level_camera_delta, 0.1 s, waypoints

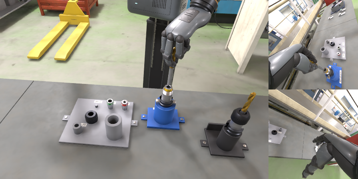R -332 176 710, 0 100 0, -50 0 -87, 96, tips 17 -13 122, 29 106 124, 6 107 125, -18 107 121. L 110 271 444, 1 100 -4, 78 2 62, 1, tips 17 -38 124, 24 -56 125, 6 -55 125, -14 -43 56. Base. Camera 519, 1 65 76, 100 -2 0

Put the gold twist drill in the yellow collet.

R500499501 L502504503501500501499t501484495i499510496m500508496r500501500 B500500500
